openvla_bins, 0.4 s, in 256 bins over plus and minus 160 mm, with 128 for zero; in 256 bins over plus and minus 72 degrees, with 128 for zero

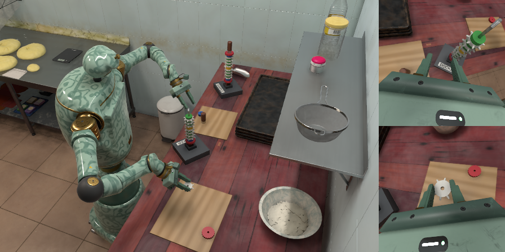R -9 264 1437, 74 51 43, -3 67 -74, 37. L 0 -119 1755, 52 85 7, -71 48 -51, 47. Base. Camera 2120, -4 -75 -66

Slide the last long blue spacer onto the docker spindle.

137 56 150 129 126 126 80 138 116 184 127 120 120 108 128 128 128
